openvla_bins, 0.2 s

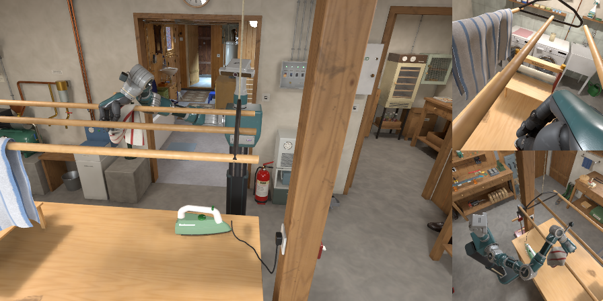R -427 -81 955, -5 100 2, -100 -5 5, 0, tips 14 40 124, 22 49 125, 4 50 124, -12 47 122, -28 49 109. Camera 939, 2 -91 -42

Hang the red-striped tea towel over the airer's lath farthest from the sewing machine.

128 128 127 128 128 128 0 128 128 128 128 128 128 128 128 128 128 128 128 128 128 128
